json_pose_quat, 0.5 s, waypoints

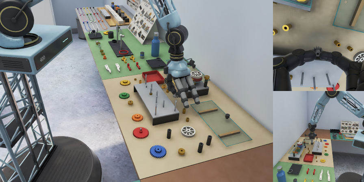R 705 128 66, 9 -10 -99, 60 -79 13, 7, tips 0 -18 158, 30 113 167, 0 12 160, -30 114 166. Base. Camera 669 -787 666, -14 83 -54, 99 17 0
{"arm": {"position": [0.705, 0.128, 0.066], "rotation": [0.061, 0.945, 0.320, 0.025], "gripper": 0.007, "thumb": [0.000, -0.018, 0.158], "index": [0.030, 0.113, 0.167], "middle": [0.000, 0.012, 0.160], "ring": [-0.030, 0.114, 0.166]}, "base": [0.000, 0.000, 0.000]}

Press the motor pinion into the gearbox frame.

{"arm": {"position": [0.608, 0.172, 0.131], "rotation": [0.052, 0.785, 0.615, 0.047], "gripper": 0.000, "thumb": [0.000, -0.010, 0.154], "index": [0.030, 0.102, 0.173], "middle": [0.000, 0.001, 0.154], "ring": [-0.030, 0.102, 0.173]}}
